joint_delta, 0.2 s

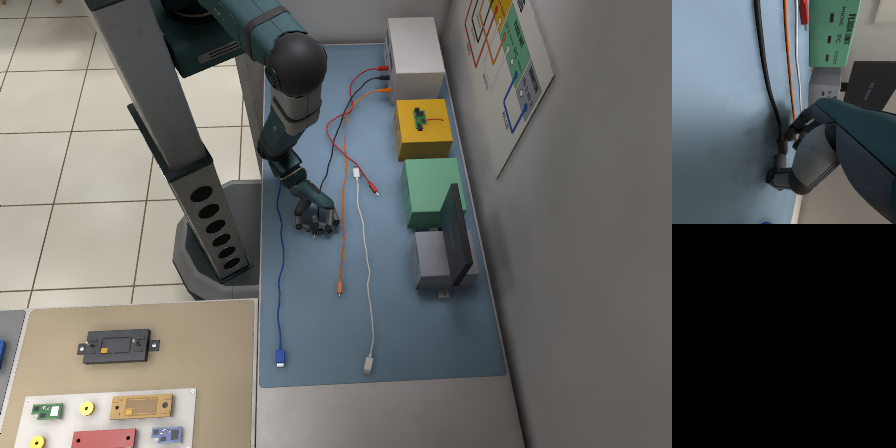R joints 83 86 119 -81 -59, 85 -398 1, -46 -54 -71, 76 -65 0, 12, tips 17 28 106, 17 67 107, 7 44 74. Torso joints 848. Base. Camera -171 -873 1076, 26 39 -88, 85 -53 1

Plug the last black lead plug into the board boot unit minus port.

R498501499501501498t501502500i501497500m500500500
